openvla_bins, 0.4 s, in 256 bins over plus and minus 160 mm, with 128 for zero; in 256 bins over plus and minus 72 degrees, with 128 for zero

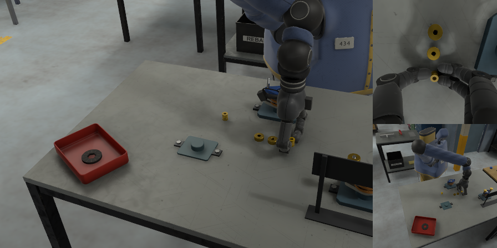R 273 51 1187, 9 80 60, 42 -57 70, 13, tips 0 -19 159, 15 15 160, -15 16 161. Base. Camera 773, -8 -80 -59

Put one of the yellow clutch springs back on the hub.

128 126 127 128 128 128 0 128 135 124 128 122 125 128 122 125 128 128 128
